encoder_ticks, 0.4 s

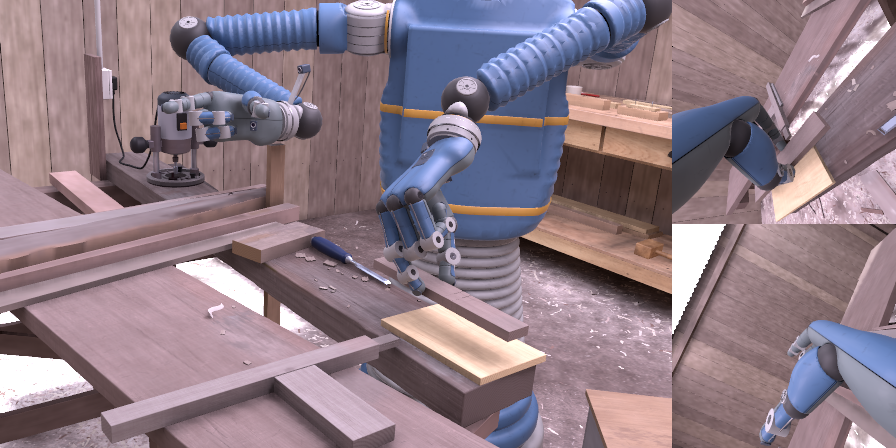R joints 73 79 71 140 -33 100 24, 601 -498 279, 99 10 12, 10 -99 -2, 110, tips 26 -18 196, 27 167 197, 10 70 120, -19 64 107. L joints 105 3 54 73 65 41 -140, 863 -48 86, 32 32 -89, -73 69 -1, 20, tips 26 -43 198, 28 -106 200, 11 -72 101, -19 -68 90. Torso joints 233. Camera 1968 -20 510, -94 -16 -30, -18 98 5
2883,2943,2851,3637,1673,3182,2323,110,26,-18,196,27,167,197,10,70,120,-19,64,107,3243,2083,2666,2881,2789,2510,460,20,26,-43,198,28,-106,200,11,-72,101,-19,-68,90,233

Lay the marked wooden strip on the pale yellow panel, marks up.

2883,2944,2852,3638,1673,3181,2323,110,26,-17,196,27,167,197,11,70,119,-19,64,106,3214,2104,2660,2845,2784,2473,420,4,28,-66,192,31,-84,194,11,-71,102,-19,-68,90,232
